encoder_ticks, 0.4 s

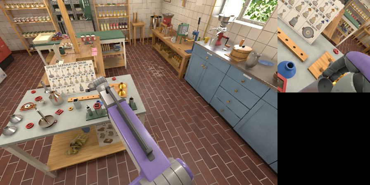R joints 2 96 87 -14 -59 20, 728 -46 204, 2 -4 -100, 94 -33 3, 34, tips 15 23 122, 23 72 123, 7 70 124, -8 28 65, -17 31 57. Torso joints 686. Base. Camera 24 124 833, 61 -43 -67, -57 -82 0
2067,3136,87,1888,1371,2278,34,15,23,122,23,72,123,7,70,124,-8,28,65,-17,31,57,686,0,0,2048

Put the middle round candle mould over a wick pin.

2066,3069,85,1877,1432,2300,18,16,47,115,22,68,122,6,48,116,-8,28,64,-17,31,58,686,0,0,2048
